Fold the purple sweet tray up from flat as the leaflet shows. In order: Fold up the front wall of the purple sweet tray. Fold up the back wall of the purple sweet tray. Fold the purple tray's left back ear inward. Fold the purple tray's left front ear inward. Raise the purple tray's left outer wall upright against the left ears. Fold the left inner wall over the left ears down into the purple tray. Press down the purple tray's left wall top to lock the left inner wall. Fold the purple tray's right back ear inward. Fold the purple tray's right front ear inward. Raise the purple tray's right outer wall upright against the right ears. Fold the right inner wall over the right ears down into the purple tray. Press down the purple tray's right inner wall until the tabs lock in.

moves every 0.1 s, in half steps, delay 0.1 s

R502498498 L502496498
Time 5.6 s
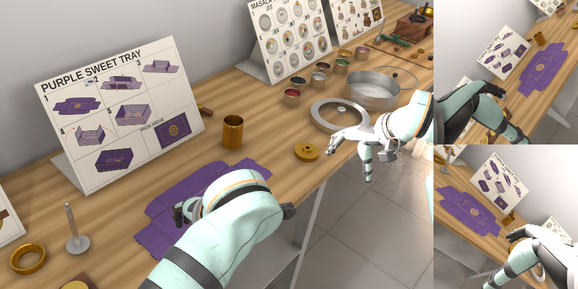C540 R578638403500600500442500581081t513490603i518589604m503590605e656605421 L504630346500600500558500419081t513510603i518411604m503410605e479612268

B504498503
B515493512
B528486523
L499502514 B540481532
B547478538
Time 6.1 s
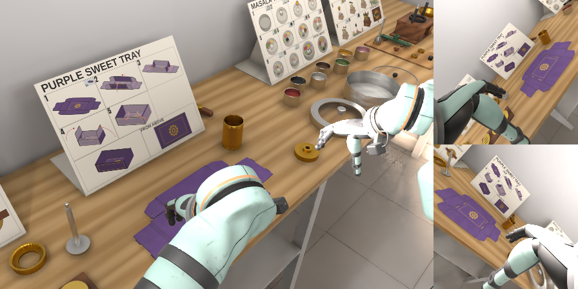C540 R572637409500600501438500578081t513490603i518589604m503590605e650605430 L500630348500600500562500422081t513510603i518411604m503410605e479612271

B549476540
B546478538
B538482531
B526487522
B513494511
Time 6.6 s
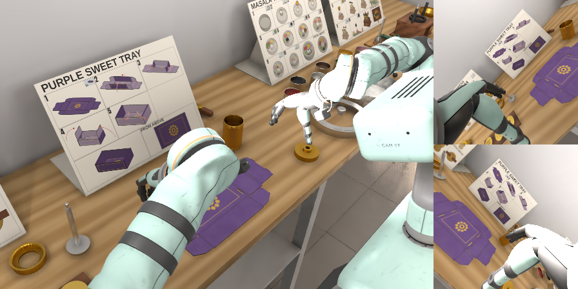C540 R551638431500600499428501569081t513490603i518589604m503590605e626605460 L489631362501600499572499431081t513510603i518411604m503410605e479612279

R505492489
hold
hold
hold
hold
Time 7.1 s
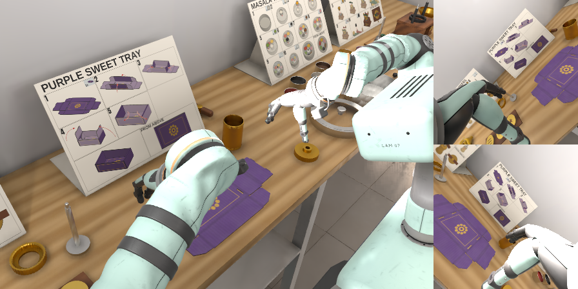C540 R550637430500600500427500568081t513490603i518589604m503590605e623605464 L488630360500600500573500432081t513510603i518411604m503410605e479612280

hold
hold
hold
hold
Ri499500500m500489500
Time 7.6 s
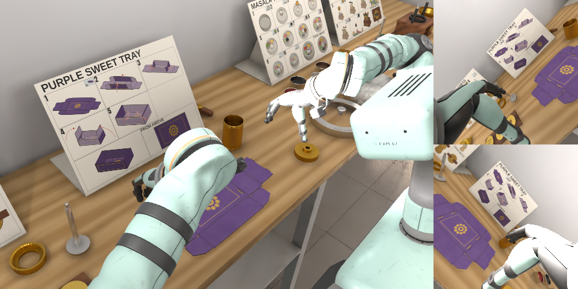C540 R550638431500600500427500568081t513490603i518589604m503590605e622605464 L488630361500600500573500432081t513510603i518411604m503410605e478612280

Ri497500500m500467492
Ri496500500m501452473
Ri496500500m502461461
Rm502480466
hold
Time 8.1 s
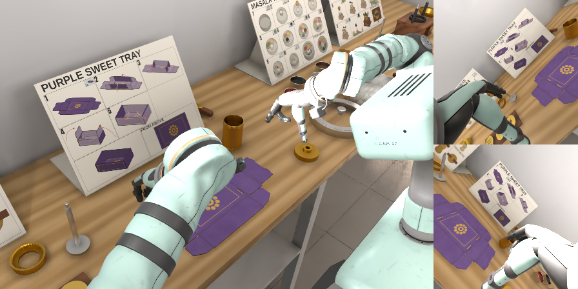C540 R549638431500600500427500569061t513490603i513588604m505539574e622605464 L488630361500600500573499432081t513510603i518411604m503410605e478612280

hold
hold
R497508494500496500500t500504501i500495501 L505510514500510500500
R493518489500492502500t500508500i500490497 L511522529500522502500
R489524487502492504500t500511496i500488491 L512528541500530502500
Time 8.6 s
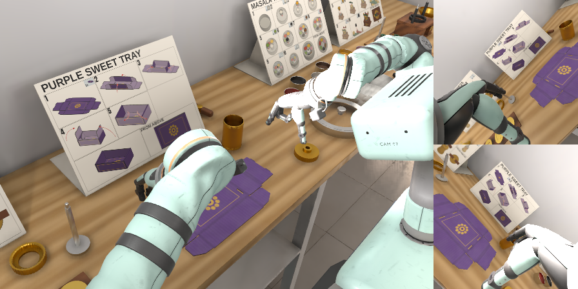C540 R549639430500600500426500567056t513492604i513584605m505536563e622605464 L488632363500600500569500428081t513510603i518411604m503410605e478613281

R489526487502490504500t500513490i500491488 L515532547500536502500
R488528485500488504500t500512487i500491488 L515536547500536504500
R488528483500488504500t500511490i500490494 L517536547500536504500
R488528483502490504500t501511494i501490497 L517534547500536502500
R488530483502490502500t500504499i500498499 L515534547500536502500
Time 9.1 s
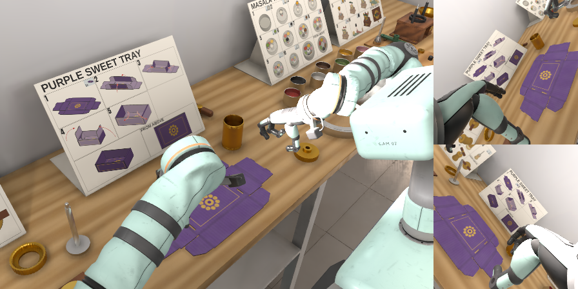C540 R545648427497600502419497559027t513511592i513565592m505536563e617611466 L492642376497600499541500409081t513510603i518411604m503410605e472623292

R488530485500488502500t500509498i501492497m500500498 L515536547502536504500e487566550
R488530485500488504500t500503500i500499500m500501500 L517536547502536504500e491568551
R488528485502488504500t500503499i501495499m500500499 L517536547500536502500e497562551
R488528483502488504500t500497500i499502501m500500501 L515534547500536502500e501558550
R488530483500490504500t500500499i500498500 L515534547500536504500e505558550
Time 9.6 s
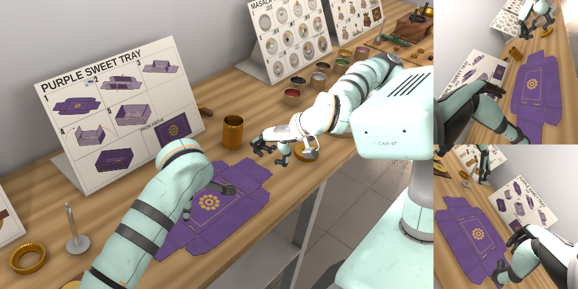C540 R541656423494600503414494550017t513518590i514559590m506537562e612619467 L495653390495600501507501400081t513510603i518411604m503410605e469639306

R488530485500490504500t500500501i499502501 L517534547500536504500
R488528485502488504500 L517534545500536504500
R488528483502488504500i500502501 L515536545502536504500
R486528483500490504500 L515536547502536502500
R486528483500488504500e486548497 L515536547500536502500
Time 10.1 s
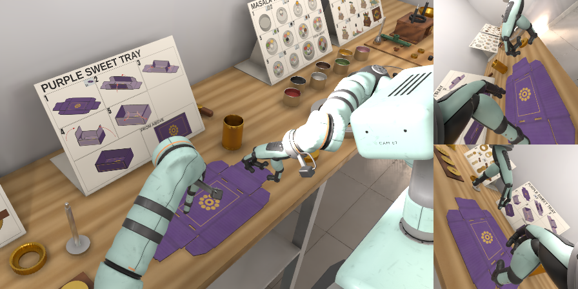C540 R536665419491600504409490540018t513518591i514561592m505536562e607628468 L499664403493600503472501404081t513510603i518411604m503410605e472653319

R488530483502488504500e488550499 L515534547500536504500
R488530485502490504500 L515534547500534504500
R488528485502490504500 L515534545500534504500
R488528485500488502500 L514532543502534504500
R491522487500490502500 L514526535502528502500
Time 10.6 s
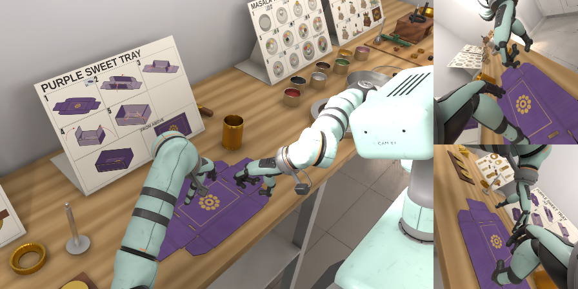C540 R532674415488599504406487530018t513518591i514561592m505536562e603639467 L503674417492600505441499419081t513510603i518411604m503410605e477661332

R495514490502494504500 L509518525500520502500
R497506492 L505508512500510502500
hold
hold
L500496498
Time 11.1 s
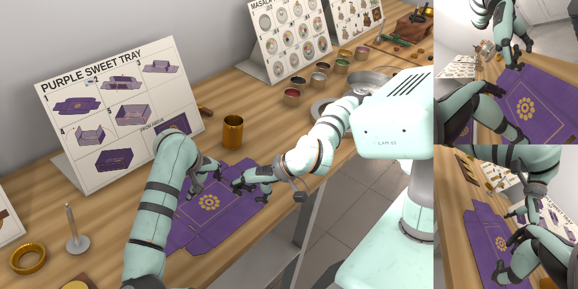C540 R531678413486599504405485526018t513518591i514561592m505536562e602644466 L504678422492599506431499427081t513510603i518411604m503410605e481664339

hold
hold
R502496498 L502496498
R504494498 L502494498
hold
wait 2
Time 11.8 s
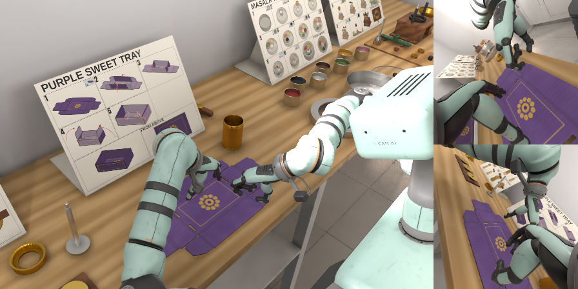C540 R531677413486599504405485526018t513518591i514561592m505536562e603644466 L504678422492599506432499427081t513510603i518411604m503410605e481663339

R498508496500502502500 L502524496500502500500e512526497
R495520494501502506500 L499550494
R495528492503504508500 L500558496502502500500
R495530490503504510500 L502556498
R495532490503504512500 L502542498
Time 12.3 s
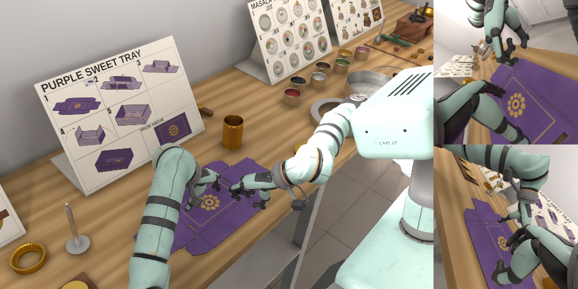C540 R530682413482598506406481528018t513518591i514561592m505536562e602649465 L504688421492599507431500428081t513510603i518411604m503410605e483670337

R495530492503504512500 L502526498
R495526494503504508500 L502516498
R497518494501504506500 L502516498
R498510498 L500516500
hold
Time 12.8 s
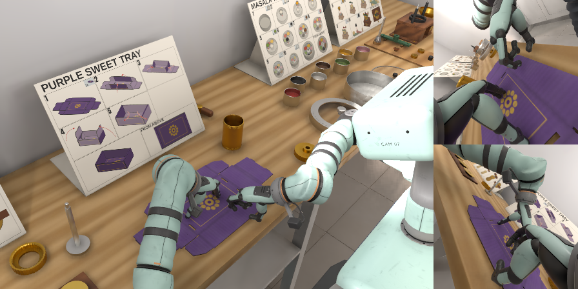C540 R528690411474596508409473531018t513518591i514561592m505536562e602659463 L504693421493599509431502428081t512511603i517411604m502410604e485675335

Lm502500502
hold
Lt501499500m502500502
Lt502499500
Lm502500502
R500498504
Lm503500502
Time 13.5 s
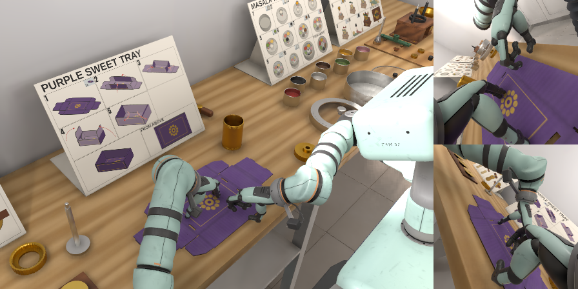C540 R528690411474596508409473531018t513518591i514561592m505536562e602659462 L504693421493599510431502428081t512512603i518411604m503410605e485675335

hold
Lt502498501
hold
R500496500
R500504500 L502520500
R500518502502498502500 L502524500
R500522504 L502528500
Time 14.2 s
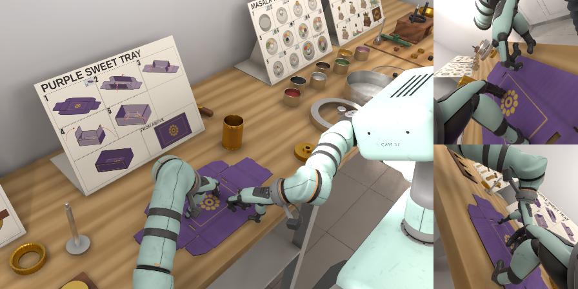C540 R528691411474596509409473531018t513518591i514561592m505536562e602659462 L504693421493599510431503428081t513511603i518411604m503411605e485675335

R500518504 Lt502497500
R498512504
R495504507 Lt503496501
R491500511 Lt504494502m503499502
R487500513 Lm504499502
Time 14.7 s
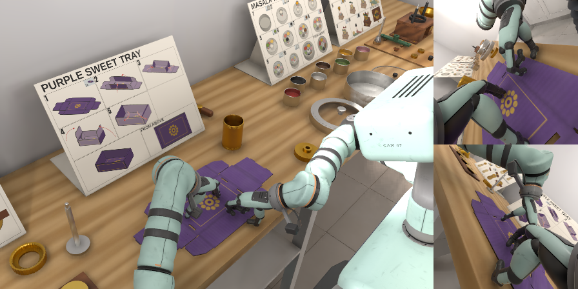C540 R527695412474596509409472530019t514518591i514561592m505536562e604662462 L504693421493599510431503428081t512512602i518411604m503411605e486675335

R487500513t500500499 Lt504493502
Rt499502499 Lt505491502
Lt505492502
Rt498504499 Lt505494501m505499501
Rt497505498 Lt505495501m505500501
Rt497506498 Lt505496500
Rt497507498
